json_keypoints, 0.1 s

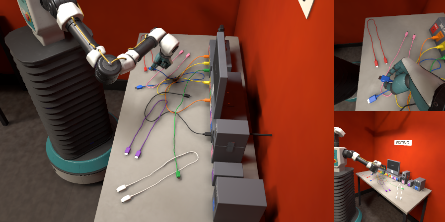R 335 -369 86, -52 28 -80, 83 37 -41, 6, tips 15 32 125, 16 61 126, 7 44 66, -9 40 58, -21 40 53. Base. Camera -367 -1384 1089, 42 54 -73, 79 -61 0
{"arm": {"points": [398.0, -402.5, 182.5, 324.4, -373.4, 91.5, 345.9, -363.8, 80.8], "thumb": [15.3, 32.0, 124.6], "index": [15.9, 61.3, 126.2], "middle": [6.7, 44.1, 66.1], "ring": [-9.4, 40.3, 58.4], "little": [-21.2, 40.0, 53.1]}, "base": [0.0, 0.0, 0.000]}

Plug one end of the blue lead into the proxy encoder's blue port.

{"arm": {"points": [414.3, -429.6, 187.8, 349.4, -393.5, 93.0, 367.0, -391.5, 83.8], "thumb": [16.3, 43.0, 121.2], "index": [16.9, 50.3, 122.7], "middle": [6.7, 44.6, 63.7], "ring": [-9.9, 41.2, 57.5], "little": [-21.0, 40.3, 52.5]}}
